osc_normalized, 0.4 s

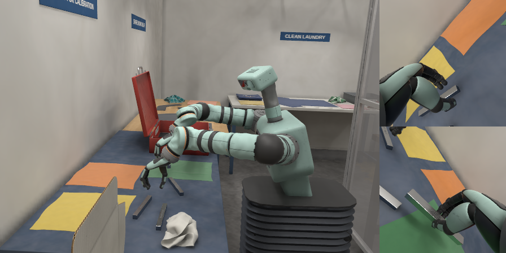R 567 104 66, -1 0 -100, 94 33 -1, 9, tips 13 27 104, 19 48 105, 5 49 106. L 566 355 57, 0 0 -100, -100 -3 0, 31, tips 13 -18 104, 17 -61 105, 3 -62 105. Base. Camera 401 1452 528, 5 -97 -23, -100 -6 4

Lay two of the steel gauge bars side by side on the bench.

[-0.093, 0.410, -0.052, -0.001, -0.014, 0.023, 1.00, 0.000, 0.000, 0.000, 0.000, 0.000, 0.000, 0.000, 0.000, 0.000, 0.137, 0.300, 0.003, 0.001, -0.001, -0.203, 0.21, 0.000, 0.000, 0.000, 0.000, 0.000, 0.000, 0.000, 0.000, 0.000, 0.000, 0.000, 0.000]
